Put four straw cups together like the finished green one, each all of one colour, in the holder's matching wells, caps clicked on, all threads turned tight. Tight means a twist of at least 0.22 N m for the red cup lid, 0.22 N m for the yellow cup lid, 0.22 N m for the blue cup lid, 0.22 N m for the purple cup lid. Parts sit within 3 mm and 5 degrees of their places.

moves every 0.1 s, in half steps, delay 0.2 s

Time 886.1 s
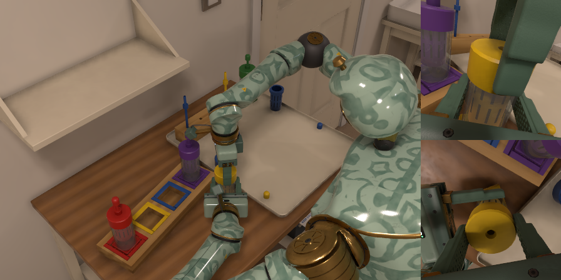C541 R501727473500600500508500600059e558658515 L500736478502514599600501498054e471711360

R500498500498604501500
R500498500498604501500
R500498500498604501500
R502498499498604501500
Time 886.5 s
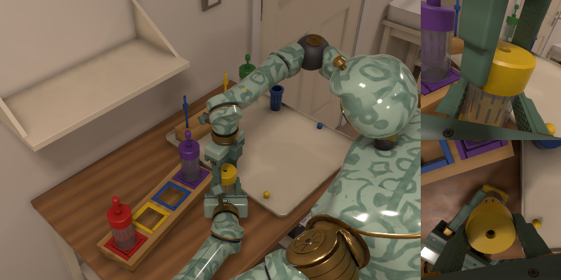C541 R501727473500600500576500565058e558660516 L500736478502514599600501498054e471711360

R500498500498604501500
R499498498498604501500
R499498498500604500500
R500498500500604500500
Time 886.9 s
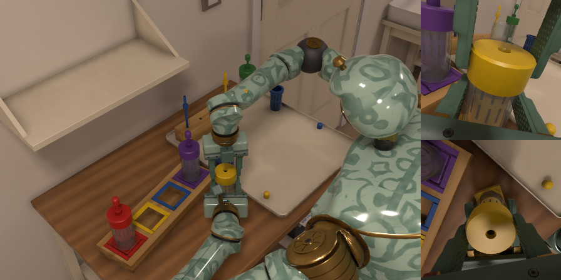C541 R501727473500600500600500493059e558663517 L500735478502514599600501498054e471711360

R502498499498604501500
R502498499499602503500
R500498500500586500500
R500498500500562500500
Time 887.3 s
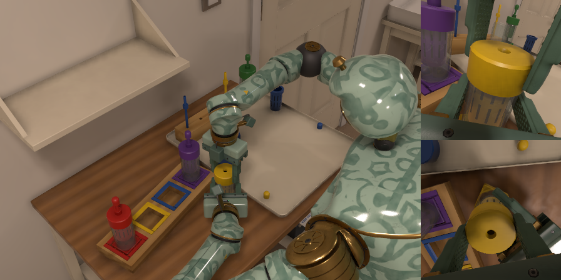C541 R501727473500600500566500425059e558667517 L500736478502514599600501498054e471711360

R500496500500534500500
hold
hold
hold
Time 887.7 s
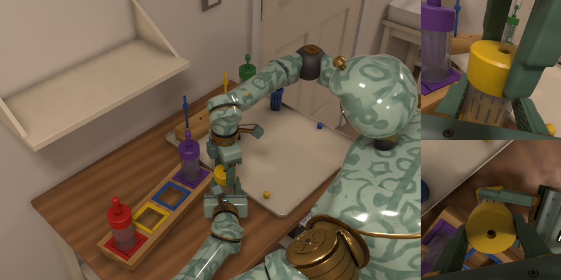C541 R501727473500600500533500406059e558668517 L500735478502514599600500498054e471711360

hold
hold
R501494497
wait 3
R502494499498500501511
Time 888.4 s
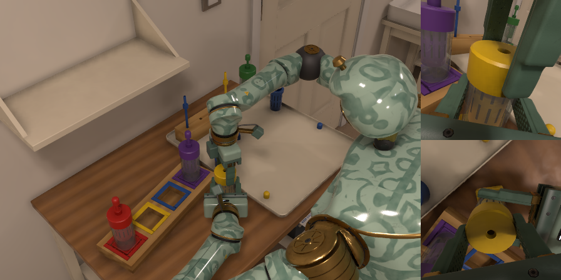C541 R501727473500600501533501406058e558668517 L500735478501514599600500498054e471711360

hold
R502498499500500500500
hold
R500500500500476500500
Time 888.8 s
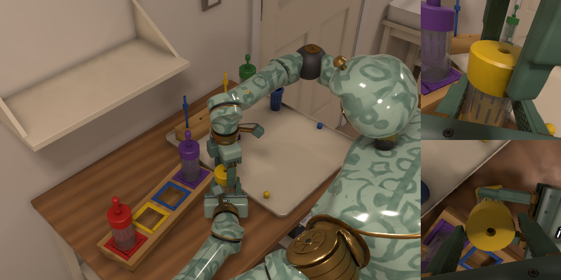C541 R501726473500600500533500406069e558668517 L500736478502514599600501498054e471711360

R501500502500430500500
R501500502500400500500
R502500499501390502500
R502500499501406502500
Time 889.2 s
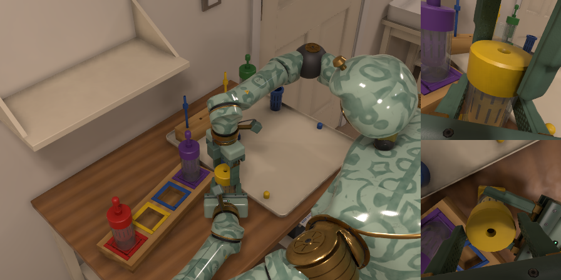C541 R501727473500600500570500428070e558666517 L500736478502514599600501498054e471711360

R500498500500436500500
R500498500500466500486
hold
hold
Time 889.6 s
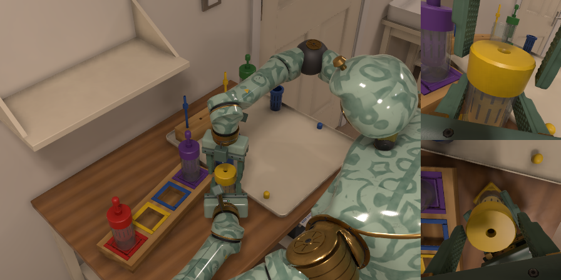C541 R501727473500600499596500472059e559664517 L500736478502514599600501498054e471711360

hold
R500498500500500500496
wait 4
R502500499
hold
R500500500
hold
hold
R500500500500540500500
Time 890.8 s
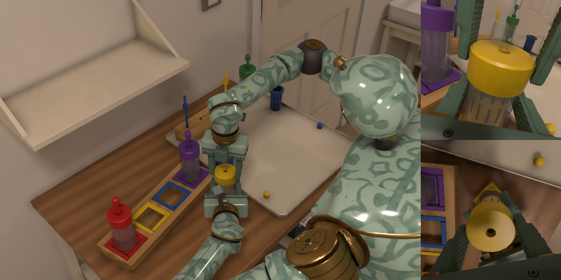C541 R501727473500600499596500473059e558664517 L500736478502514599600501498054e471711360

R500502500500580500500
R500502500500594500500
R500502500500592500500
R500500500500578500500
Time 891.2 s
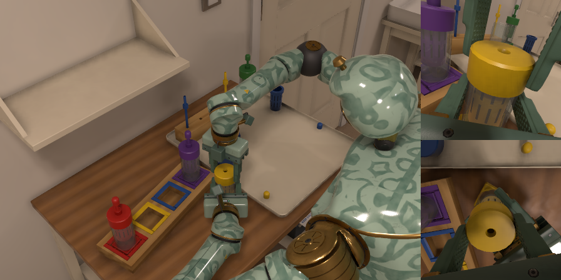C541 R501727473499600500574500432059e558666517 L500736478502514599600501498054e471711360

R500500500500560500500
R500500500500536500500
hold
hold
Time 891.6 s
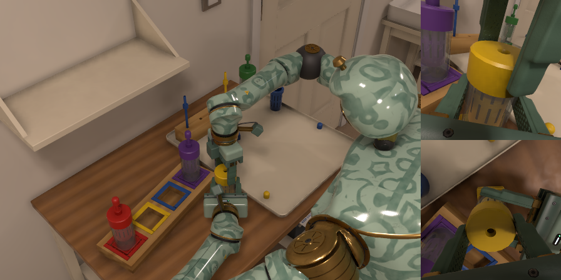C541 R501727473500600500539500408059e558667517 L500736478503514599600501497054e471711360

hold
hold
R500502500
hold
hold
R500500500500500500500
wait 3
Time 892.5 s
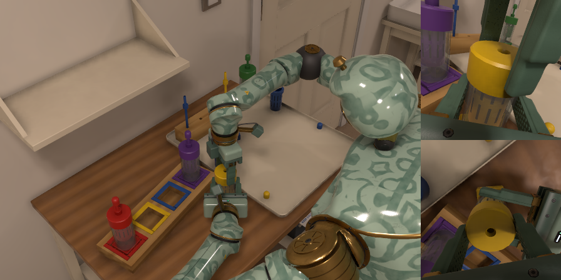C541 R501727473500600500538500408059e558668517 L500736478502514599600501498054e471711360

R502500499500502500514
hold
hold
R500498500
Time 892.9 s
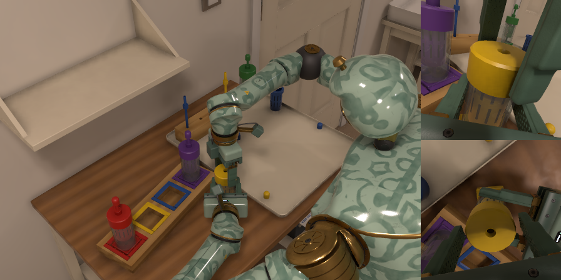C541 R501727473500600500538500407073e558668517 L500736478502514599600501498054e471711360

R500486500500502500500
R501458502501504502500
R503440519502508504500
R507444557503512505500
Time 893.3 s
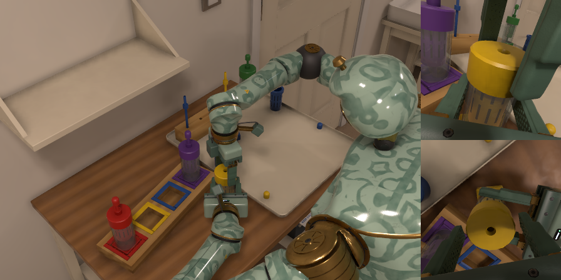C541 R501723473499600501536501407073e558665517 L500736478502514599600501498054e471711360

R510460589503518510500
R512480604504522512500
R512496609504524512460
R512502609505526513460
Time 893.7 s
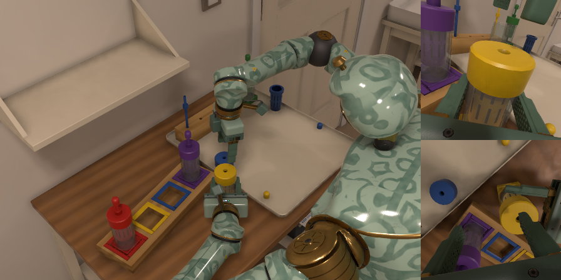C541 R503715487494600502526504404073e565661523 L500736478502514599600501498054e471711360

R512504609503528514469
R513504611501528515500
R511504612502530517500
R510502610502530517500e557534527
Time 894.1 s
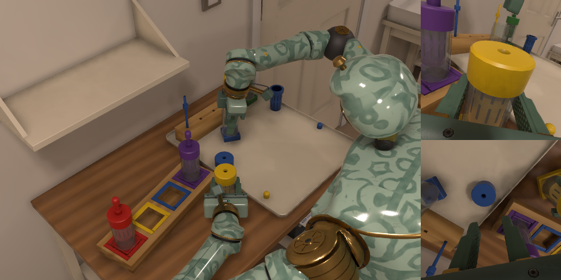C541 R505715514484598507503507400030e582664534 L500736478502514599600501498054e471711360

R512504609502530517500e552542522
R513504611500530518500e548542518
R512504609500528518500e543534514
R510504610499526516500
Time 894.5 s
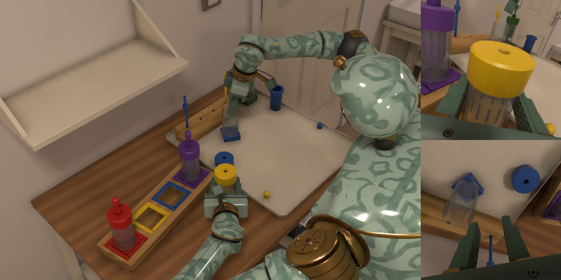C541 R508716538474596512480507402030e593672539 L500736478501514599600501498054e471711360

R512504609499524516500
R511502607499522516500
R511502598498518514500
R509502579498512510500
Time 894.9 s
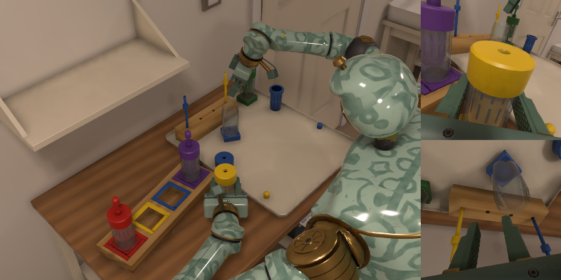C541 R510717561465592517462502407030e600676541 L500736478501514599600501498054e471711360

R506500555499508507500
R502500526
hold
hold
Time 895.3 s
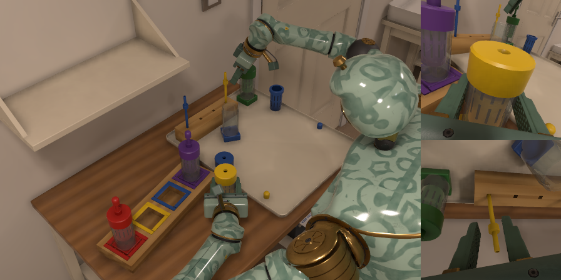C541 R512718574462591518456499410030e600678541 L500736478501514599600501498054e471711360

hold
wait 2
R499498498
hold
R499498498
